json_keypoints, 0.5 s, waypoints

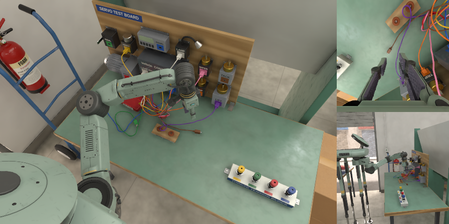R 723 -104 171, 8 -8 -99, 68 73 0, 32. Base. Camera 199 -319 1008, 48 30 -83, 45 -89 -6
{"arm": {"points": [713.2, -95.0, 290.1, 705.0, -123.3, 170.9, 740.3, -85.7, 170.8]}, "base": [0.0, 0.0, 0.000]}

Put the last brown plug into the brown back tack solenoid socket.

{"arm": {"points": [723.6, -102.0, 176.4, 703.4, -130.3, 58.6, 753.7, -118.8, 58.6]}}
